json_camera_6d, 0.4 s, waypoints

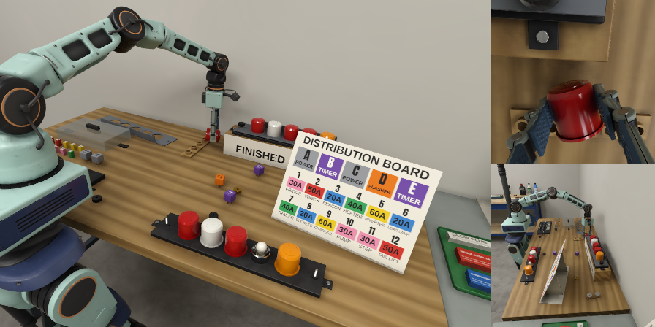R -127 -122 1191, -8 87 49, -5 49 -87, 51. Base. Camera 558, 8 -87 -49
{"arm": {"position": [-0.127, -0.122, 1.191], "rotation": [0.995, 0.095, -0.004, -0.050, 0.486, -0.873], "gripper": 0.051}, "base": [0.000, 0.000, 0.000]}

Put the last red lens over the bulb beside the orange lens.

{"arm": {"position": [-0.177, -0.058, 1.065], "rotation": [0.988, 0.013, 0.152, 0.126, 0.494, -0.860], "gripper": 0.047}, "base": [0.000, 0.000, 0.000]}
